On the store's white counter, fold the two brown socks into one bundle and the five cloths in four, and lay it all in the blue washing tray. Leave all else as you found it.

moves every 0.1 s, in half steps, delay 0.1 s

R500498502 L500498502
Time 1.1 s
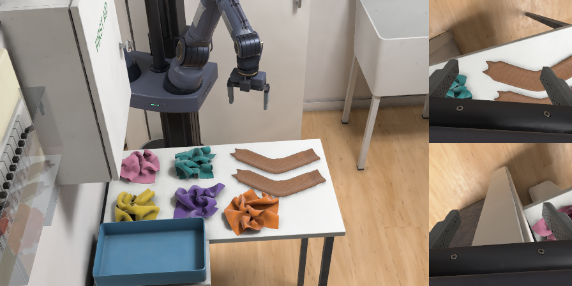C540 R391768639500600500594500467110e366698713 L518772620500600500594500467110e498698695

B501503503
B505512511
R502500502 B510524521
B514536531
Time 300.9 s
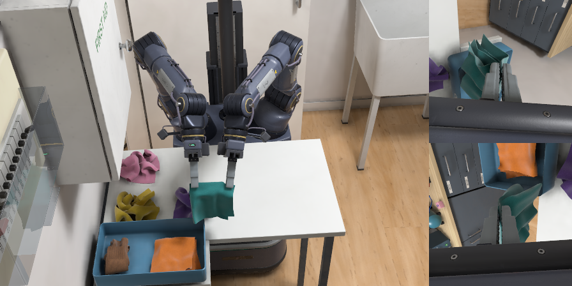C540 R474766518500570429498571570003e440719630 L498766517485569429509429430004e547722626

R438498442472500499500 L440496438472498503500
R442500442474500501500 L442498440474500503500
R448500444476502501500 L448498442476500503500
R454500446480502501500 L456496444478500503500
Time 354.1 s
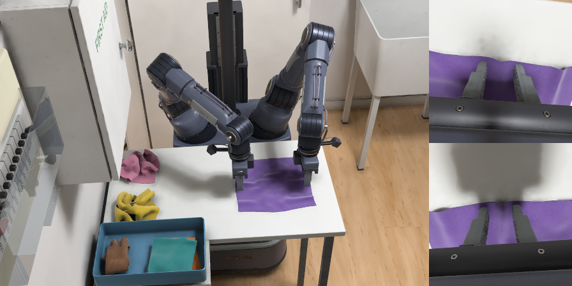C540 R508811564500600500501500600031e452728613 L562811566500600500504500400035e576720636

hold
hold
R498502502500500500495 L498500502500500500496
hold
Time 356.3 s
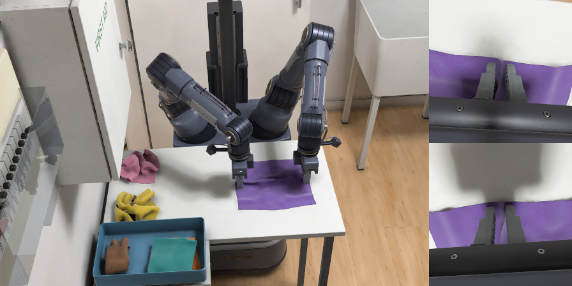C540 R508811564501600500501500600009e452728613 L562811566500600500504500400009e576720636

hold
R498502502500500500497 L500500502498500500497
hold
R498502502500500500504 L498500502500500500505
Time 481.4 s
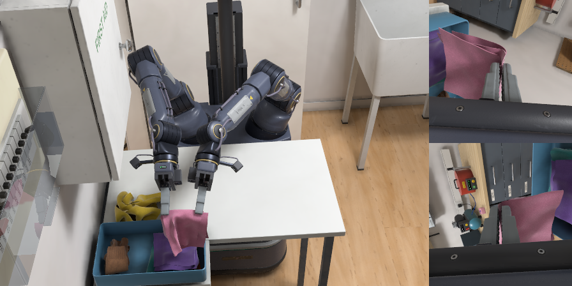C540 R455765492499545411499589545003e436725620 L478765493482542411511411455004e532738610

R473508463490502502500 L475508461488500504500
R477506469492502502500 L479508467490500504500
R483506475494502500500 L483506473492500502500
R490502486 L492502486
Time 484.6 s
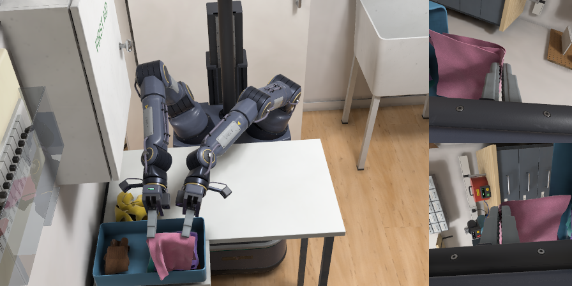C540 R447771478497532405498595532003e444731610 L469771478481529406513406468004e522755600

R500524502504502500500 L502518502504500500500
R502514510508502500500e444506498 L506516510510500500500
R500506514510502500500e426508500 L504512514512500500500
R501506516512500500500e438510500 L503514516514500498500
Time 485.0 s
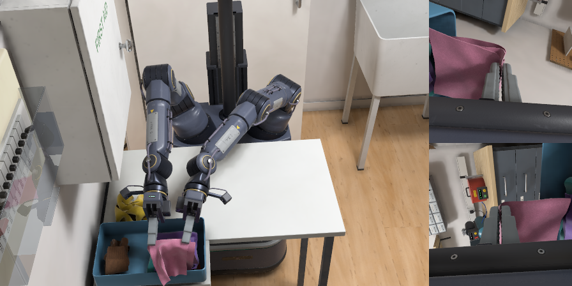C540 R447777478497534406499594534003e445733608 L469775478481531407513407466004e522756600

R505514524518500501500e450510502 L507518524518502499500
R505516534522500501500e462504509 L509518534522502499500
R507514538522500501500 L509512538520502499500
R507512534518500501500 L507510534518502499500
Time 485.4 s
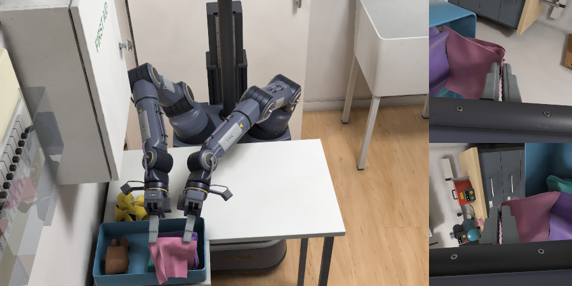C540 R447779483496545411499589545003e434734610 L470779482480543412512412454004e525754600

R505506522510500500500 L505506522
R504500508504500500500
R502498502
hold
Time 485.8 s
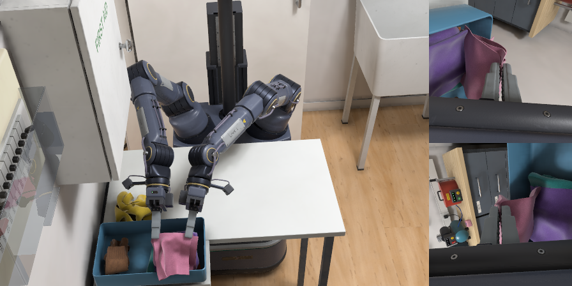C540 R448781487496553415498585553003e432733612 L471781487480550416511416448004e527750601

hold
R501498518508500500500 L503500520510502500500
R501500536518500499500 L503500538520502501500
R500498548524500499500 L502498548524502499500
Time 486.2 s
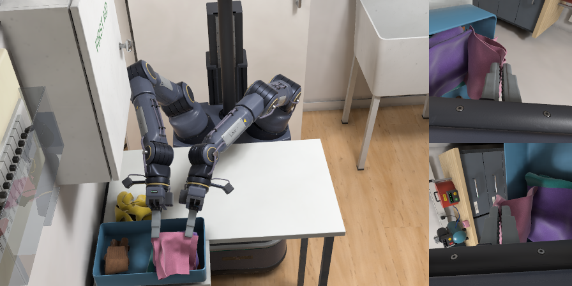C540 R448781489496556417499583556003e431733612 L470781489479554418510418443003e528750601

R500500548524500501500 L500500548524504499500
R501508542522500501500 L503508542522504499500
R503514536520500501500 L503514536518502499500
R501522530518500501500 L501522532518500501500
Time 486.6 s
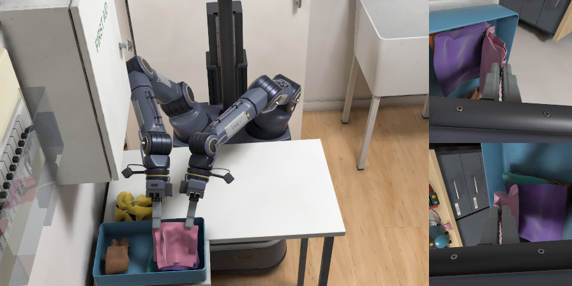C540 R448783498496569428499572569003e428731615 L470782498478566429508428431003e531746603

R499524526516502499500 L501524528516502501500
R501526524516502501500 L503526524516502499500
R501528524518500501500 L503528522516502499500
R501528520518500501500 L501528518516502501500
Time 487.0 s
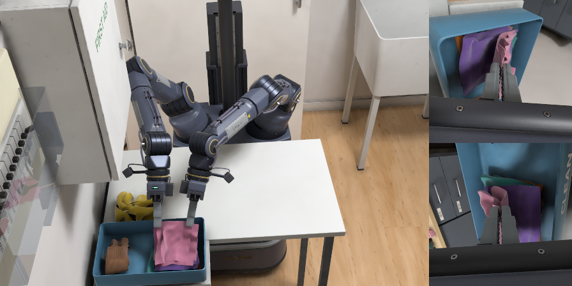C540 R448788504496577437499563577003e428731615 L470788504478575437507437423003e532746603

R499526516516500501500 L501526516516502501500
R502524512514500500500 L502524512516502501500
R502522508514500498500 L504522508514502498500
R502520506512500500500 L504522506512502498500
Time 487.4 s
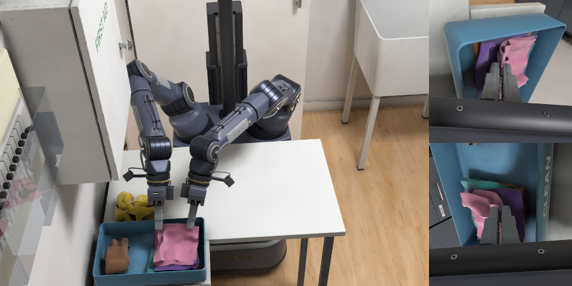C540 R448794506496584446499554584003e428733613 L470794506477581447506447416003e531749600

R500516504510500500500 L502518506510500500500
L502508504506500500500
hold
hold
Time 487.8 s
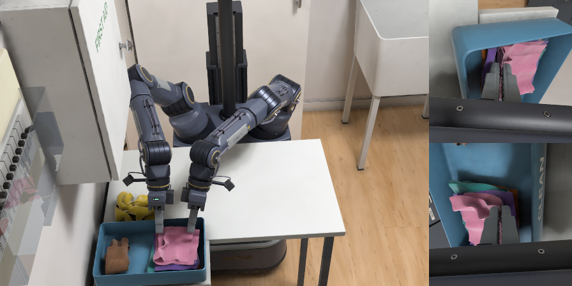C540 R448797507497587451500549587003e428735610 L470797506477585452505452413003e530753598

hold
L504500502
hold
R502500502
hold
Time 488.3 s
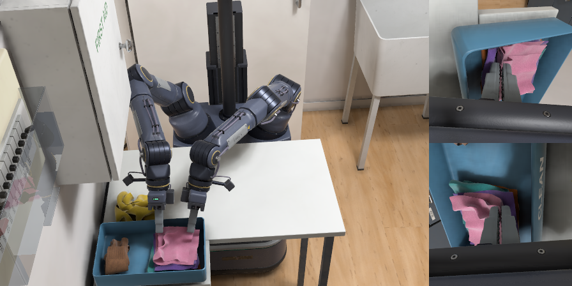C540 R448797507497587451500549587003e428735610 L470797506477584452505452413003e530753598

hold
hold
hold
hold
L502498504
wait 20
R500498502500500500510 L502498502500500500510
R500496502500500500504 L502498502500500500504
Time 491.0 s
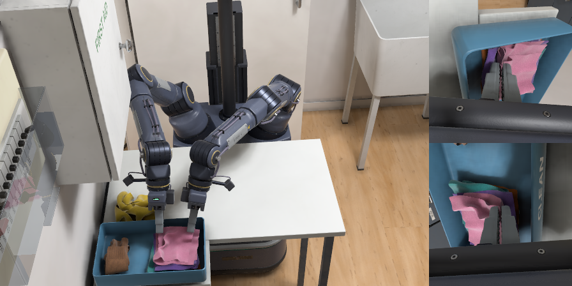C540 R448797507497587451500549587003e428735610 L470797507477584452505452413003e530753599

R502496502500500500507 L502498502500500500506
R502496502 L504496502
hold
hold
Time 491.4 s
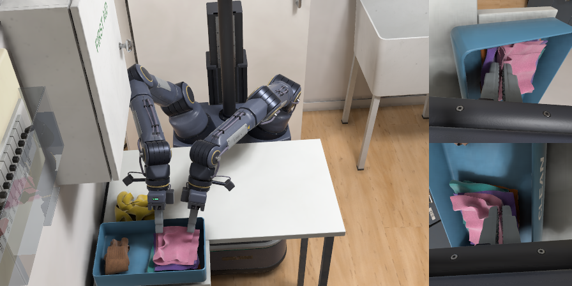C540 R448797507497587451500549587005e428735610 L470797506477584452505452413008e530753598

hold
R502498502500500502497
hold
hold
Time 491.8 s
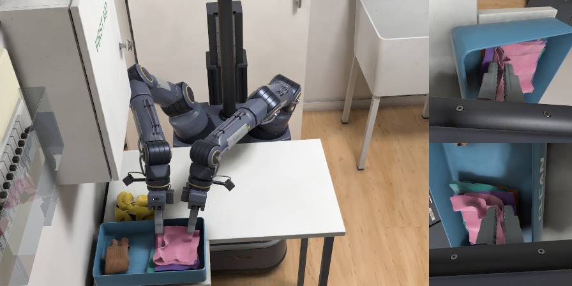C540 R448797507496587451499549587010e428735610 L470797506477585452505452413009e530753598

hold
R502498502500500500505
hold
L502498502
hold
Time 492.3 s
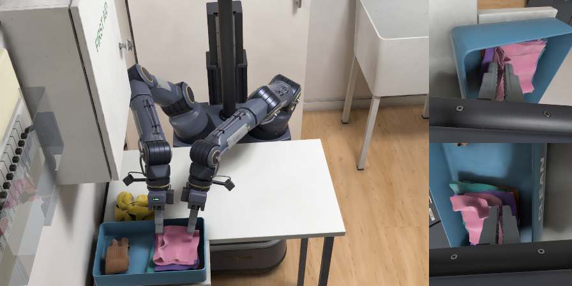C540 R448797507496587452499548587005e428735610 L470797506477585452505452413009e530753598

hold
R502498502500500500497
hold
hold
hold
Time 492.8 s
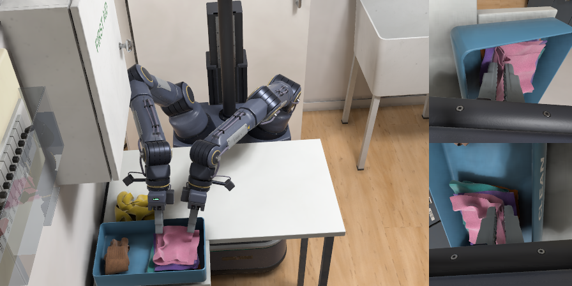C540 R448797507496587452499548588005e428736610 L470797506477585452505452413009e529754598

R502498502500500500505
hold
hold
hold
R502496502500500500505 L502498502500500500506
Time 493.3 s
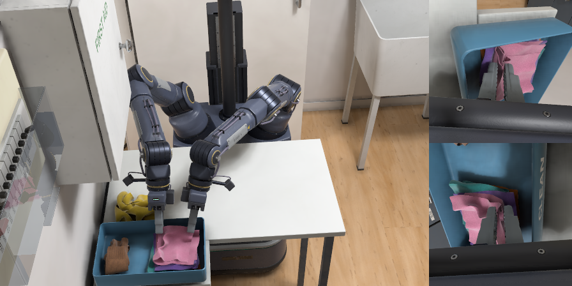C540 R448797506496588452499548588009e428736610 L470797506477585452505452413009e529754598

hold
R502496502 L502496502
R502488504496500500500 L502488504498500500500
R504476506494500500506 L504476508494500502512
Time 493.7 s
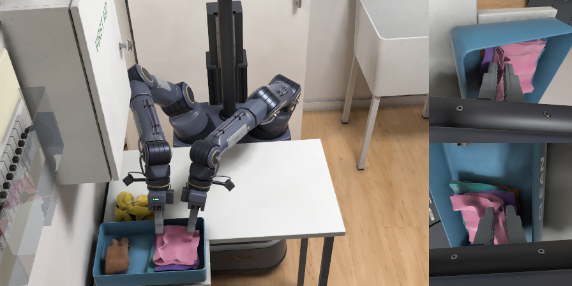C540 R448797507496588452499548588014e428736610 L470797506477585452505452413009e529754598

R504464510492500500500 L508464512492498502500
R506456514490500500500 L511456516490498500500
R509458524488500502500 L511458524488498500500
R515464533488500502504 L517462533488498502504
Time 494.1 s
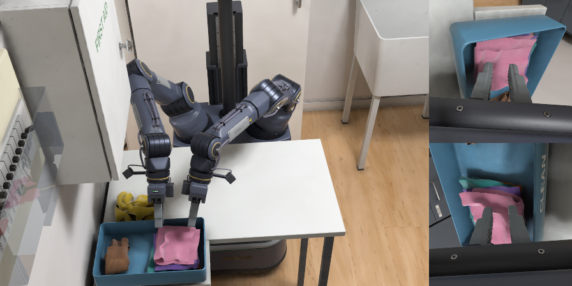C540 R448790508497585447500553585020e428732614 L471791508477582447506447415021e532747601

R519472541490500500500 L527470541490500502500
R519480545492500500500 L533480545492500500500
R516488547496498502500 L537488545
R513496544504496502504 L539494545504498500500
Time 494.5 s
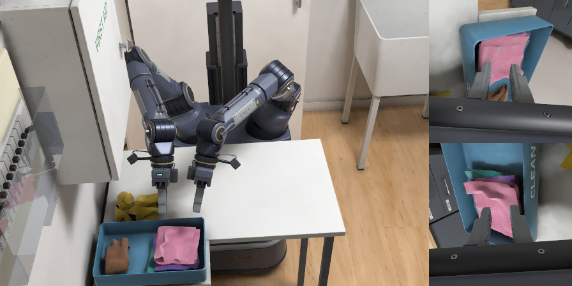C540 R451785516496580441499559580024e427726624 L476784516477577441507441420025e541735610

R509504542510490504500 L541498539510496500500
R509508542516486507500 L545498540516496501500
R509510542520482509500 L549498540518496499500
R509512542522478509500 L553498540520496499500
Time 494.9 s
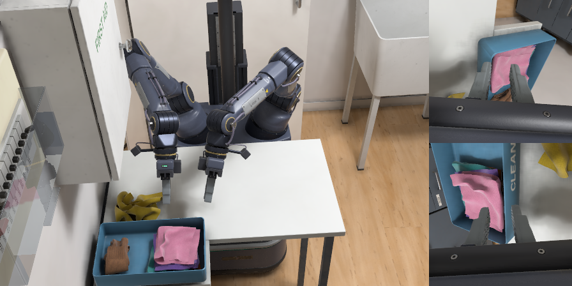C540 R453785525497583445492555583028e426723629 L484784524478581445509445417025e549729615

R507512538522478509500 L549500538522496499500
R505510536520478509506 L545498536522494499506
R505510532518480507500 L541498531518494499500
R505508528516482505500 L533500527514496498500
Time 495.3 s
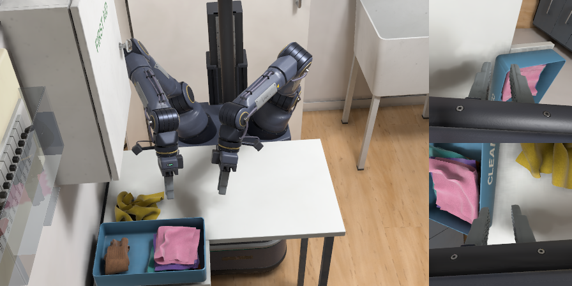C540 R455788533499591458475540588028e425723629 L495784532481588457512459410025e556727618

R503506520510488502500 L523500517510498498500
L510498508
R500498502502500500500
hold
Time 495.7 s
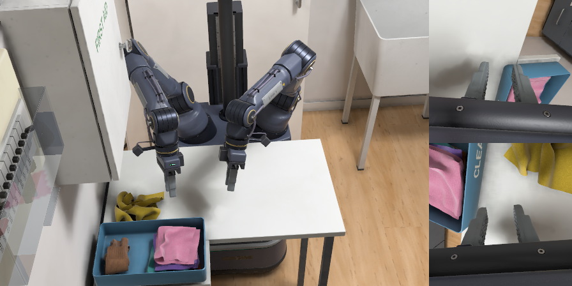C540 R455789537501594465466533588034e425724629 L500784536482591463513465407031e558726619

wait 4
L500500502
hold
hold
R500496492498492504500 L512500508502498500500
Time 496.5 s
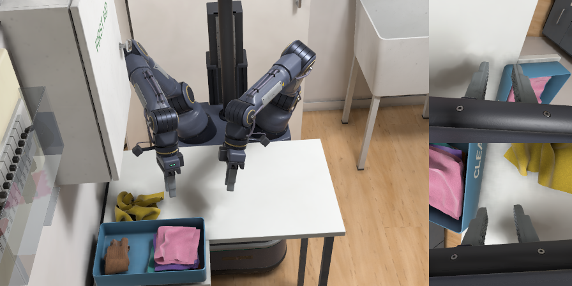C540 R455789537501594466467532589034e425724629 L499784536482591463513465407031e558726619

R499494482496484506500 L524500515504496500500
R499492476496478508500 L533500519506494500500
R497490472496476510500 L535500523508494500500
R497490468496474510500 L537500525508492500500
